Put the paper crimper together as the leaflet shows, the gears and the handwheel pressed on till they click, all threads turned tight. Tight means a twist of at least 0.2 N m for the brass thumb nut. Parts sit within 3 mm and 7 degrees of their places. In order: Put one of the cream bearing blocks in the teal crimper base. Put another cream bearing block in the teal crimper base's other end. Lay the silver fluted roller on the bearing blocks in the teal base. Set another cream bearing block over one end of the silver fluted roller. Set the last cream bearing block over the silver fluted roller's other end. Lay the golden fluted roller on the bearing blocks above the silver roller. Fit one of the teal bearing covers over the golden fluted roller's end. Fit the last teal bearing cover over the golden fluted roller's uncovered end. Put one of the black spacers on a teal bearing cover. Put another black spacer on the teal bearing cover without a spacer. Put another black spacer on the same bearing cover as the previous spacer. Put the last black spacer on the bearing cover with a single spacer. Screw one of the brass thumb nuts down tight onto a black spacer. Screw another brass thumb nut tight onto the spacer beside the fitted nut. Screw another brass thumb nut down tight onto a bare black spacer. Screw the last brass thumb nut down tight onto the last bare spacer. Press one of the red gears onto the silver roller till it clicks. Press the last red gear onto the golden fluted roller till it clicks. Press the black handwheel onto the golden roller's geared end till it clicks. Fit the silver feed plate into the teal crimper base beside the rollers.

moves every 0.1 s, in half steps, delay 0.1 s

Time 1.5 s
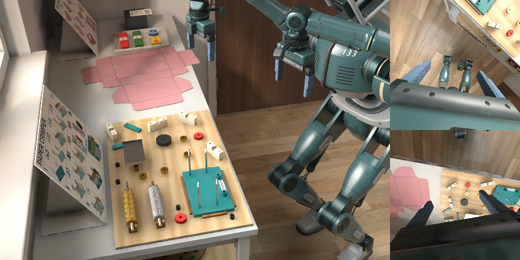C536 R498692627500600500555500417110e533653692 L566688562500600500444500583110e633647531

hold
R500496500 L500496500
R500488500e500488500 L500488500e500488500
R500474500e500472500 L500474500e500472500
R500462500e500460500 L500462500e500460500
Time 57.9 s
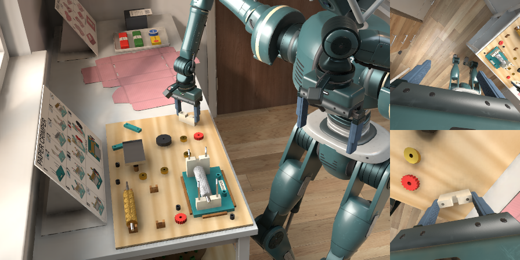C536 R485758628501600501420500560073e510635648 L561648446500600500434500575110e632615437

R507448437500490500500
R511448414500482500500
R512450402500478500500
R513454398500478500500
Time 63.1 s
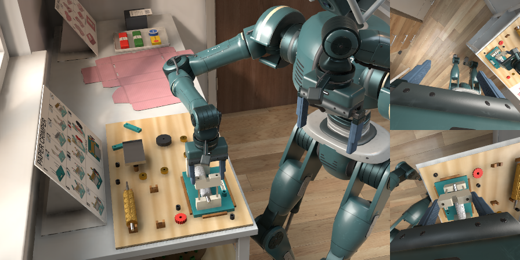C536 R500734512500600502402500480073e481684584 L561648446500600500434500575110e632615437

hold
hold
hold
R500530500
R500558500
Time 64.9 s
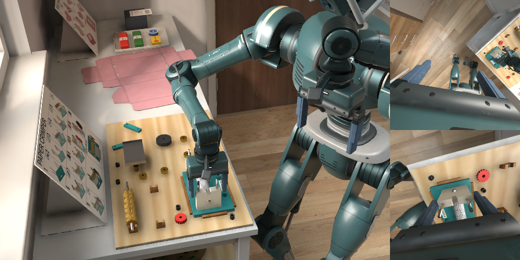C536 R501746512500600502402500480085e483689584 L561648446500600500434500575110e632615437

R500426500
R494420501
R462438500
R428466502
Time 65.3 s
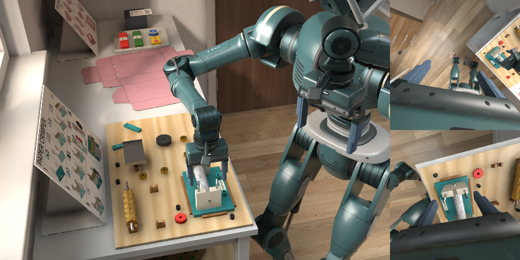C536 R500732512500600502402500480085e481683584 L561648446500600500434500575110e632615437

R403496500
R393514499500500500463
R391522499
R392526501
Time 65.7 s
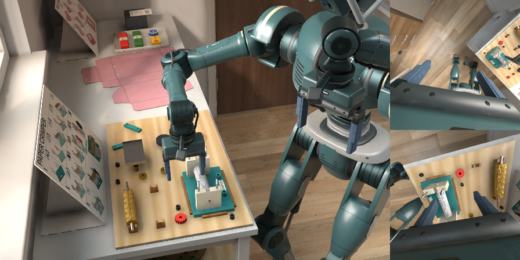C536 R482729512500600502402500480084e480680586 L561648446500600500434500575110e632615437

R396532501
R395538499498502500500
R397544499
R403550500
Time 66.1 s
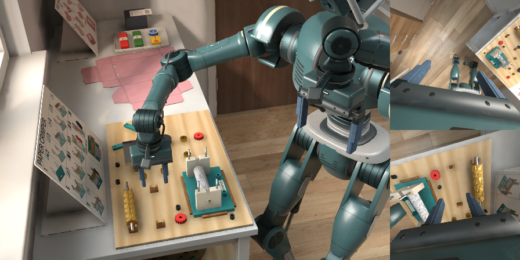C536 R460736512501600502402501481049e480679583 L561648446500600500434500575110e632615437

R424558500
R446560500
R470550499
R488532499
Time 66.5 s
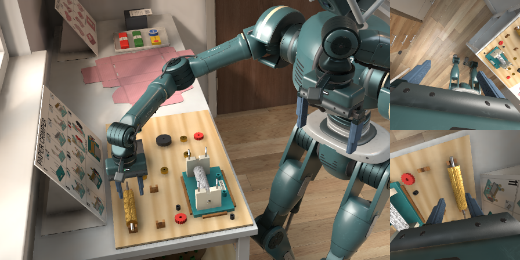C536 R443747512501600501402501481048e482682575 L561648446500600500434500575110e632615437

R498514498
hold
hold
hold
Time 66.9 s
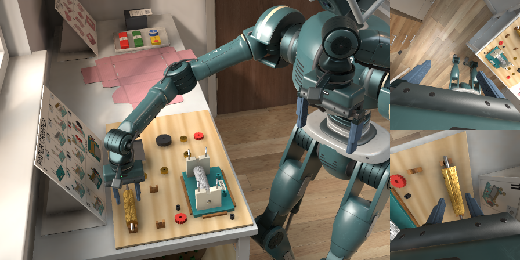C536 R442751512500600501402500481048e482683573 L561648446500600500434500575110e632615437

hold
R500520500
R500540500
R502548500
R500540500
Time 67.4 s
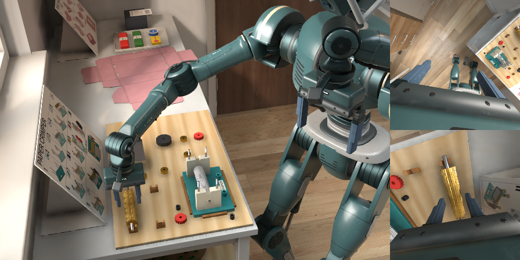C536 R442755512500600501402500481048e483685572 L561648446500600500434500575110e632615437

R500524500
R500512500
hold
hold
